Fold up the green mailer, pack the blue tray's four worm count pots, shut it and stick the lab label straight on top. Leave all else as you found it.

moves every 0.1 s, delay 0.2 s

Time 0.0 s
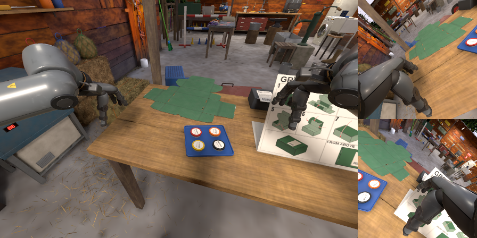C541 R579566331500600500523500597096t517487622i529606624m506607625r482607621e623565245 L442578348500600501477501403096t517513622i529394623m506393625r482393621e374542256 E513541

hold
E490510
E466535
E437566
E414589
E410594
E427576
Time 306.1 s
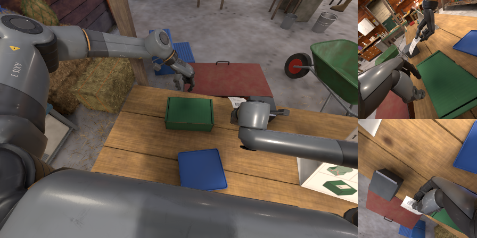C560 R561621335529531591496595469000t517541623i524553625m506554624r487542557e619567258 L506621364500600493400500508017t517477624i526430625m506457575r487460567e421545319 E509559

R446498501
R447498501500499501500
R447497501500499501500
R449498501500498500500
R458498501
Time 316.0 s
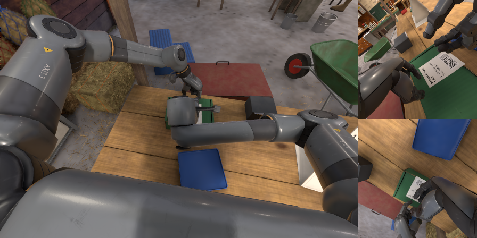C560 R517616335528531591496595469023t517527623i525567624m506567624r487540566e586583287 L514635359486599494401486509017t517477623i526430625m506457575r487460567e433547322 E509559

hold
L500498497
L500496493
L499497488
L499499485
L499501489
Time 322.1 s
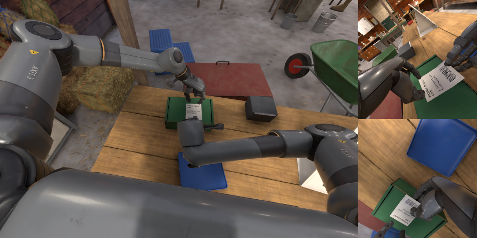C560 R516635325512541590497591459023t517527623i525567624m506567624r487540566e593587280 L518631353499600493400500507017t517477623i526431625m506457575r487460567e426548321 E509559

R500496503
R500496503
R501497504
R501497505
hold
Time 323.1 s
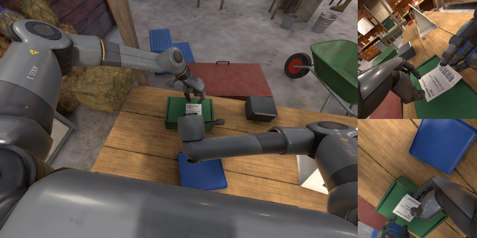C560 R517633328512543590497590457023t517527623i525567624m506567624r487540566e593586281 L518631353500600493400500507018t517478623i526430625m506457575r487460567e426548321 E509559

R501501504493500500500t501508498i500496499m500496499r500500499 Lt500518500i502483500
R500501503493500500500t500498501i500501501m500500501r500500501 Lt500519500i502482500
R500501503493500501500t500502500i500499500m500499500r500499500 Lt500514500i501487500
R500501503493500501500t501510497i500495499m500495498r500500498
R500501503494500500500t502523492i499488497m500490496r500500497
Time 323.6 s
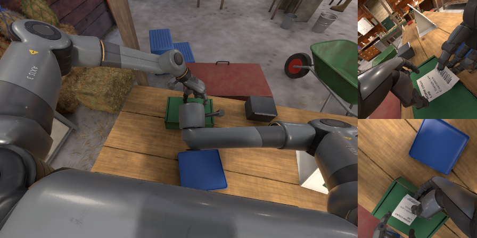C560 R517634329512555582495583445015t517532623i525565624m506563624r487540567e593585282 L518632351499600493400500507059t516505624i528402625m506457575r487460567e426548321 E509559

Rt502523491i499488496m500489496r500500497
R500500501499500500500t501512495i499493498m500493498r500500497
Rt499483505i500506502m500506503r500500503
Rt499480506i501507503m500508504
Rt499478506i501508503m500509504
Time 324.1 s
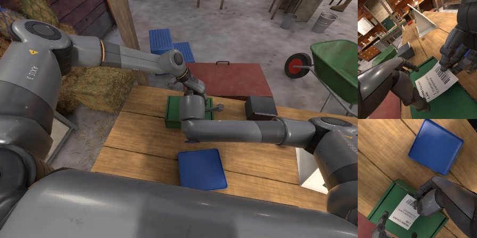C560 R517634330512559580496581441003t518540621i525560624m506559623r487540564e593584283 L518632351499600493400500507061t516506623i528402625m506457575r487460567e426548321 E509559

Rt499494501
Rt500502499i500501500
Rt500505499i500498499
Rt500509500i499490499m500499500 L500503500
R500500500t500506500i499492499m500498499 L500509500
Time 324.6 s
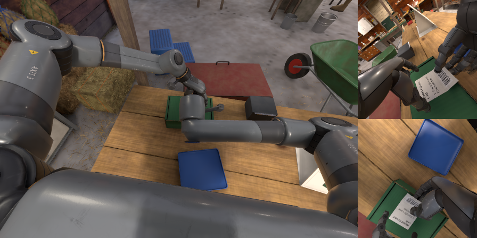C560 R517634330512559580496581441018t517530624i525565625m506564625r487540567e593584283 L518632351500600493400500507061t516506623i528402625m506457575r487460567e426548321 E509559

R500497501t500506499i500498499 L500514500
R500493502t500506499 L500514500
R500491503t500505500 L500510500
R500489504 L500505500
R501489505t500504500
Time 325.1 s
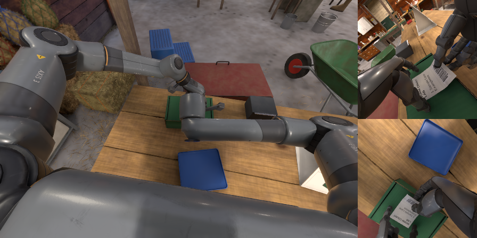C560 R517632331512559580496581441007t517538623i525561624m506562625r487540567e593583283 L518637351500600493400500507061t517507623i528402625m506457575r487460567e427552321 E509559

R501490507t500503499i500499500m500498500
R500491507t501512495i499494498m500493497r500500498
R500492507t503522489i499488496m500488495r500500497
R500494505t504526485i499485494m500486493r500500497
R500496502t504523487r500500497
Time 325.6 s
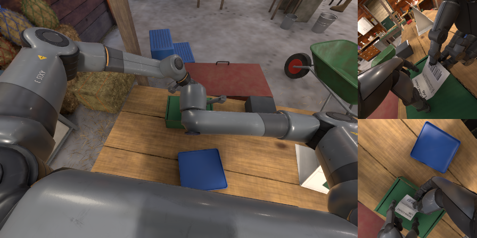C560 R517627334512559580496581441000t517547621i525559624m506559623r487540565e592581285 L519637352500600493400500508061t517507623i528402625m506457575r487460567e427552321 E509559

R500497500i499486495m500487494r500500497
Rr500500497 Li500499499
Rr500500497 Lt500498501
Ri499486494r500500497
hold
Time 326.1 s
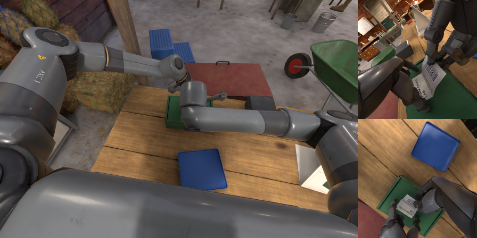C560 R517626335512559580496581441000t517547621i525558624m506558624r487540560e592580285 L519637351500600493400500508061t517507624i528401625m506457575r487460567e427552321 E509559

Rr500501498 L499504500
R500497499 L499506500
R500496498
R500496498t504523488r500501499 Li500500501
R500498500
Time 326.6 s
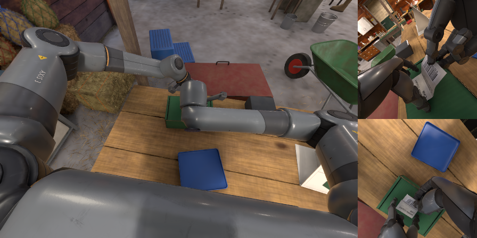C560 R517625334511559580496581441000t517547621i524558623m506558623r487541558e593580286 L519637352500600493400500507061t517506624i528401624m506457575r487460567e427552321 E509559

R500499501
R500499501
Lt500497501i500502501
Lt500494501i500507501m500500498r500500498
Lt500489502i499511501m500500497r500500497
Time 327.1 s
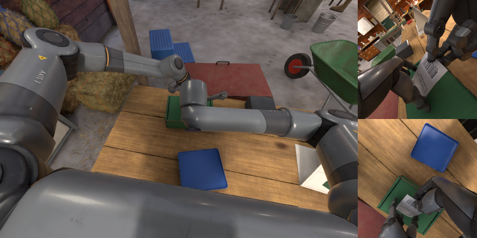C559 R517624334512559580496581441000t517547621i525558623m506558623r487542557e593580286 L519637352500600493400500507060t517506624i528402626m506457575r487460567e427552321 E509559

Lt500490502
Lm500500497r500500497
L498507500m500500497r500500497
hold
Li499507501m500500497r500500497
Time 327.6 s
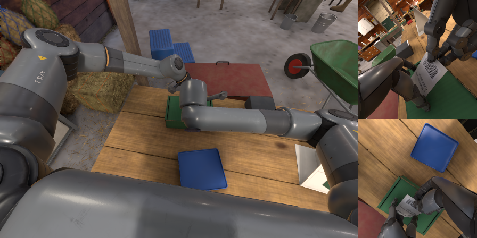C559 R517624334512559580496581441000t517547621i525558624m506558623r487542557e593580286 L519637352500600493400501507057t517504624i528404626m506457570r487460562e427552321 E509559

R501502502 Lt500494501i500505501m500500497
Lt500496501i500504501m500500497r500500497
Lt500497501i500503501m500499498r500499498
Li500502500r500499499
Lt500495501i500504501r500499501
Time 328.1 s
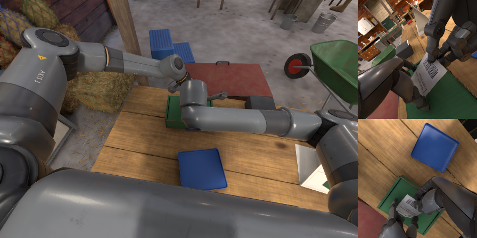C559 R517624334512559580496581441000t517547621i525558624m506558623r487542557e593580286 L519637352500600493400501507058t517504624i528404626m506456566r487459558e427552321 E509559

Lt500491501i499508501r500499500
R500499501 Li499509501m500500499r500499499
R500497501 Lm500500498r500499498
R500495501 Lt500492502i499507501
R500496501 Lt500494501i500504501
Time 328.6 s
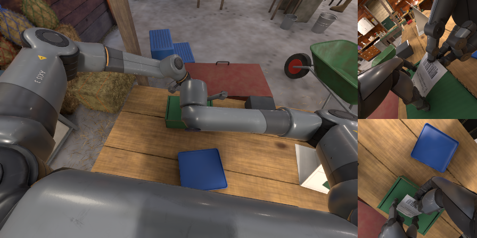C559 R517623334512559580496581441000t517547621i525558624m506558623r487542557e593580286 L519637352500600493400500507058t517505624i528405626m506456565r486457557e427552321 E509559

R500496500 Lt500496501i500502501m500500501r500500501
R501496500 Lt500497500i500502500m500500502r500501502
R501496501 Lt500496501i500503500
R500497501 Lt500492501i499506500
Lt500494501i500505501m500500499r500500499
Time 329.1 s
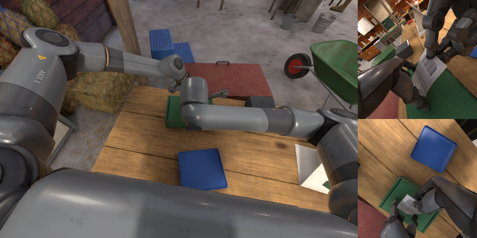C559 R517621334512559580496581441000t517547621i525558624m506558623r487542557e593579286 L519637352500600493400500507058t517505624i528405626m506456566r487458559e427552321 E509559

Lt500496501i500503501
Lt500497500i500501500m500500501r500500501
Lt500498500m500500503
Lm500500504r500501503
Lt500499500i500499500r500501503
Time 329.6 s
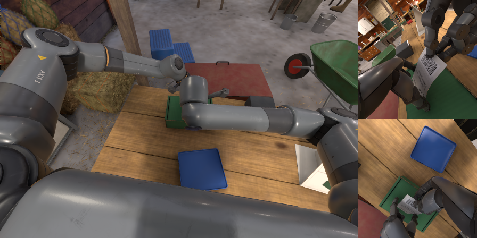C559 R517621334512559580496581441000t517547621i525558624m506558623r487542557e593579286 L519637352500600493400500507058t517505624i528404625m506456567r487458559e427552321 E509559

R501500501 Lm500501503
R501498500 Lr500500503
R500497499 Lt500500501m500500503
R500496499 Li500498500r500500502
R500496499 Lm500500502
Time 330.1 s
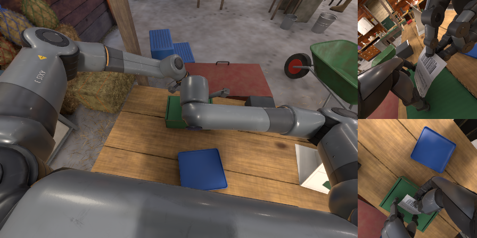C559 R517620333512559580496581441000t517547621i525558624m506558623r487542557e593579286 L519637352500600493400500507058t517505624i528404626m506457571r487459563e427552321 E509559

R500496499 Li500499500r500500501
R500496498 Lt500496500i500503500
R500497498 Lt500492501i499507501m500500497r500500497
R501497499
Lt501494501i500504501m500500497
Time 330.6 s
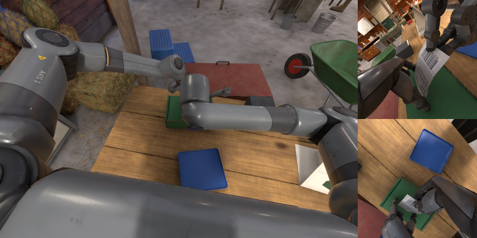C559 R517617331511559580496581441000t517547621i525558624m506558623r487542557e593578287 L519637352500600493400500507059t517505624i528404626m506456571r487459563e427552321 E509559

Lt500496501i500503501m500500497r500500497
Lt500497501i500501500r500499499
Lt500498501m500500499
Lm500500501r500500502
Rt504522488i499486494m500488493r500501499 Lm500500502
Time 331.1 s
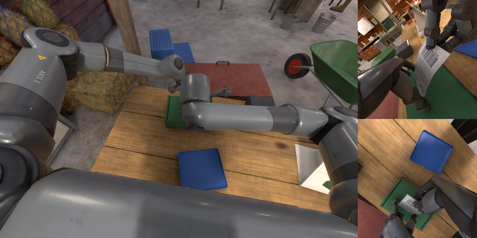C559 R517617331512559580496581441000t517547621i525558624m506558623r487542557e593578287 L519637352500600493400500507058t517505624i528404626m506456568r487459560e427552321 E509559

L499506500t500497500i500502500
L499501500i500503501
L499495501t500493501i499506501m500500499r500500499
L500487505t500490501i499510501m500500497r500499498
R499500501 L500481511t500491501r500500497
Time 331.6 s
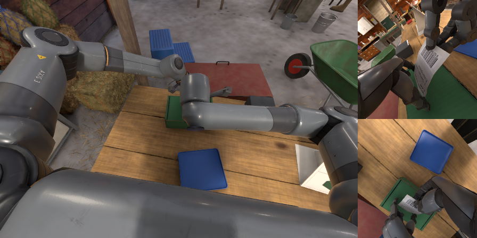C560 R517617331512559580495581441000t517547621i525558623m506557623r486543556e593578286 L518636352499600493400500507052t517501625i528408626m506456569r487459561e427551321 E509559

R499503510 L500481518i500505500m500500497r500500497
R500507518500501500500 L501484522t500504499i500496499m500500508r500501507
R500512516 L501488522t500500498i500501498
R499516507 L500492519t500497499i499505499
R499518499 L500495511t500493499i499509499r500500502
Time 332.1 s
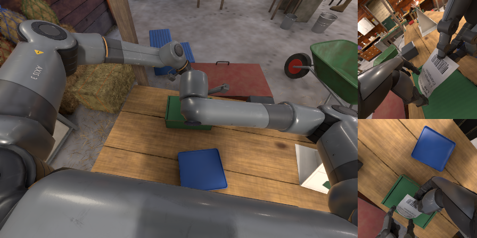C560 R517621337512559580495581441000t517547621i525558624m506558623r486543556e592578287 L519627362500600493400500507044t517496624i527413625m506457574r487460566e430549321 E509559

R499518494e500510494 Lt500491500i499512500
R500516494e500510494 Lt500491500i499512500
R500516495 Lt500491500i499507500
R500515498 Lt500493500i499505500
R500513499 Lt500497500i500501500
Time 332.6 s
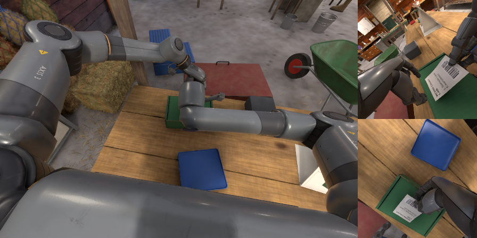C560 R516630335512559580495581441000t517547621i525558624m506558623r486543556e591582285 L519626364499600493400500507024t517483624i526428625m506456575r487460567e431549322 E509559

R500508499 Lt500500499i499506499m500500499r500500499
Lt500499500i500501500m500499500r500501500
Lt500499500m500499500r500500501
Lt500494500i500503500m500500499r500500499
Lt500498500i500499500m500501500r500499500
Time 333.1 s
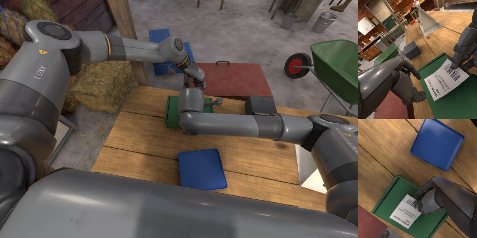C560 R516633335512559580495581441000t517547621i525558624m506558623r486543556e591584284 L519626364499600493400500507021t517481624i526431625m506456575r487460567e431549322 E509559

Lt500497500i500501500
Li500498500m500500501r500500501
hold
hold
R500499499
hold
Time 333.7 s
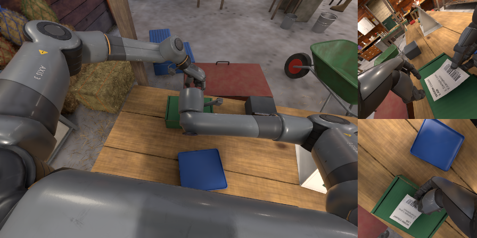C560 R516633335512559580495581441000t517547621i525558624m506558623r486543556e591584284 L519626364499600493400500507017t517477624i526431625m506456575r487460567e431549322 E509559

Rt504521489i499485494m500488494
hold
hold
R501501500 L500507493
R501503499 L499513486
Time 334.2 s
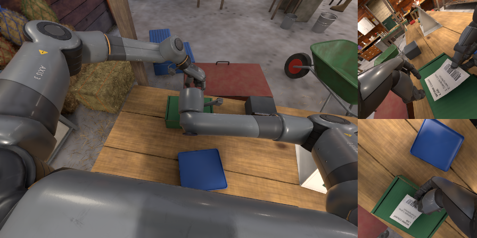C560 R516633335512559580495581441000t517547621i525558624m506558623r486543556e591583284 L519627363500600493400500507017t517477624i526431625m506456575r487460567e431549322 E509559

R501503499 L498516485
R501503499 L499515488
L500514493
L500513497
L500513499
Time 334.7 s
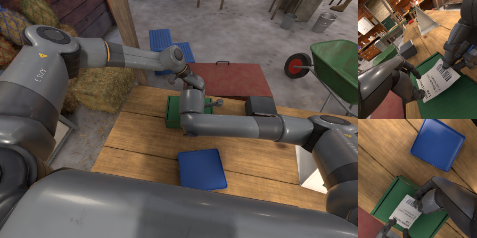C560 R517634334512559580495581441000t517547621i525558624m506558623r486543556e592584284 L518635358500600493400500507017t517477624i526431625m506456575r487460567e429552321 E509559

L500511500
L499509500
L499507500
L499498500e500495501
L499489497t499500500
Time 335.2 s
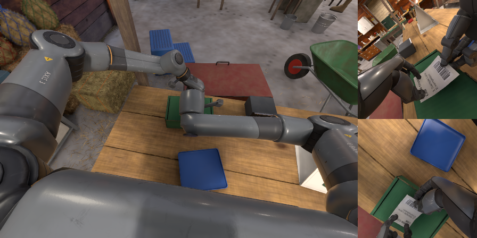C560 R517634335512559580495581441000t517547621i524558624m506558623r486543556e592584284 L518636358499600494400499507017t517477624i526431625m506456575r487460567e430553322 E509559

L499488482
L498496467
L498504474
L499510491
L500513500
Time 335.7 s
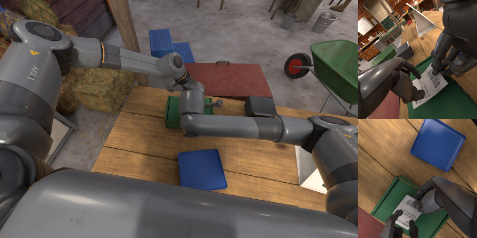C559 R517634335512559580495581441000t517547621i524558624m506558623r486543556e592584284 L518635348500600494400500507017t516477624i526431625m506456575r487460567e425548321 E509559

L501512501
L500510500
Lt499499500
hold
Lt499498500
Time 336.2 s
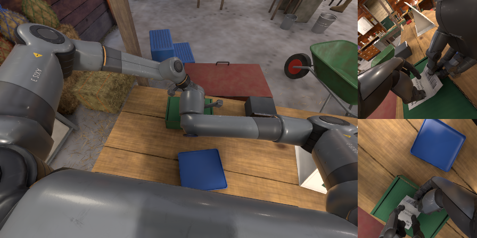C560 R517635335512559580495581441000t517547621i524558624m506558624r486543556e592584284 L518637348499600493400500507018t517478623i526431625m506456575r487460567e426550321 E509559

hold
Li500499501
Rt503516492i499489495m500490495
R500497500t501506498i500496499m500497499 Lt498497500
R500496500t500499500i500501500m500501500
R500495500t500499500i500502500m500501500 Li500498500
R500496499t500498500i500502500m500501500 Lt498496500
R500497498t500498500i500501499m500501499 Li500498500
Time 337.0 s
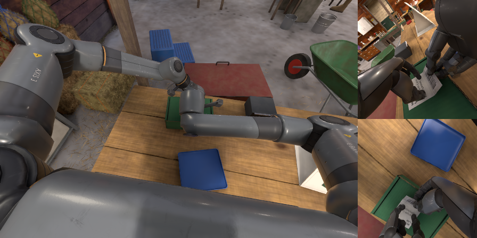C560 R517634335512559580495581441000t517545621i525561624m506561625r486543556e592584284 L518637348499600493400500507018t517478624i526431625m506456575r487460567e426550321 E509559

R500497496t500492501i500505500m500504499r500499502
R500497494t500486501i501508499m500507499r500499505
R500496491t500486502i501508500m500507499r500499505
R500494488t500490501i501506499r500499505
R499492484t500495501m500502499r500499505 Lt497497500
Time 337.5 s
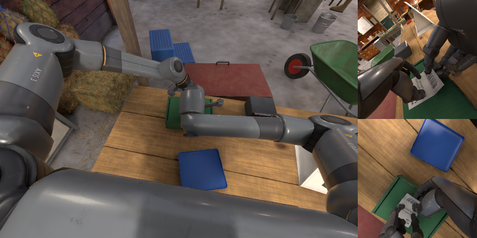C560 R517633333513558580495581442024t517531623i526571624m506572626r487542561e592584284 L518637348499600493400499507017t518477624i526430625m506456575r487460567e426550321 E509559

R498487481m500499498r500499505 Lt496498500
R498484482t500498500i500498500m500497497 Lt496500500
R498485487i500497501m500494497 Lt495503500
R499491495i500496501m500496500 L497509501t495504500
Ri500495500m500495501 Lt496505501i500500501
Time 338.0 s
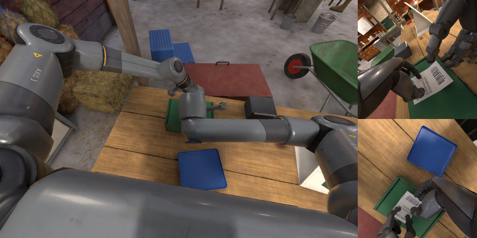C559 R516627326512559580495581442027t517528623i526572624m506571624r487541566e593583284 L518637348500600493400500507013t518472623i526429625m506456575r487460567e426550322 E509559

Lt496506501
Lt497506501
R500500502i500499500 L497509502t498507500
R503500503499501500500i500501500 L497508502
R516498506498507498500i500500501 L497499502t499507501i500501500
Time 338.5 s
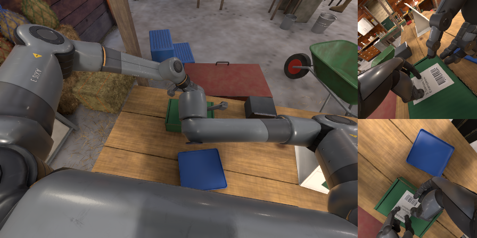C559 R516625326512559580495581441023t517527623i525567624m506566625r487541566e593583284 L518637348500600493400501507015t515475623i526430626m506456575r487460567e425550321 E509559

R531495509497514497500t500499500m500501500 L498490500i500501500
R539492509496517497500 L501489490500502500500t502500500i500501499
R541490506497518496500e516488494 L503496480500504500500t502497499
R540490504497518496500i500500499e518477497 L502509484t502496500
R539491505498518497500e518475496 L501518494500502500500
